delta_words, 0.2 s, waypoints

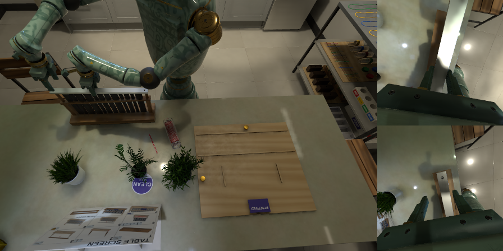R -612 693 594, -12 99 -2, -6 1 100, 60. L -456 765 612, -13 99 -1, -4 1 100, 30. Base. Camera 1013, 2 88 48, 100 -2 0

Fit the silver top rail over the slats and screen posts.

R right 0 L up 3 away 2 ccw 1 close 29
